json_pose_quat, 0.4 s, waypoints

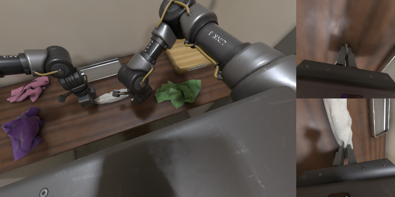R 465 -48 26, 56 15 -82, 83 -1 56, 12. L 477 149 16, 0 1 -100, 100 -1 0, 5. Base. Camera 110 -22 620, 43 -16 -89, -34 -94 0
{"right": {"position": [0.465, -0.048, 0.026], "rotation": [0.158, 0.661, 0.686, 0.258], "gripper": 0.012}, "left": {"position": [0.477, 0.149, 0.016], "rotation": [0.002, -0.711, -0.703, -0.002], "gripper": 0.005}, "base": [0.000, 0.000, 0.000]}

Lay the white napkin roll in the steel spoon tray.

{"right": {"position": [0.460, -0.047, 0.023], "rotation": [0.158, 0.661, 0.687, 0.258]}, "left": {"rotation": [0.002, -0.711, -0.703, -0.003], "gripper": 0.004}}
